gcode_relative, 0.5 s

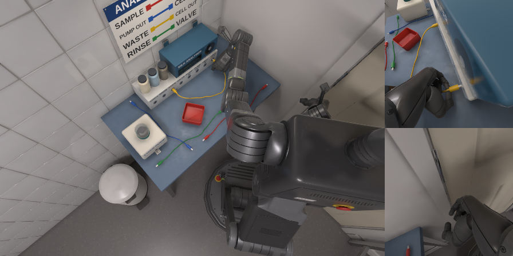R 361 -82 130, 64 30 -71, 25 -95 -17, 9, tips 17 30 106, 18 64 107, 6 44 74, -10 40 66, -22 39 60. L 560 328 25, 45 10 -89, 79 -51 34, 0, tips 17 -39 105, 19 -54 107, 6 -45 63, -10 -43 56, -22 -42 51. Base. Camera -196 338 958, 37 6 -93, 18 -98 1

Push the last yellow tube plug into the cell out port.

T1 G91 G1 X-0.8 Y-0.9 Z0.2 A0.0 B0.0 C0.0 S9.5
T2 G91 G1 X7.1 Y6.7 Z3.5 A0.1 B-0.1 C0.0 S0.0
T2 M100 (thumb) 2.9 -9.9 -8.9
T2 M100 (index) 2.8 7.9 -9.5
T2 M100 (ring) 0.1 -1.1 -0.2
T2 M100 (little) 0.1 -0.4 -1.1
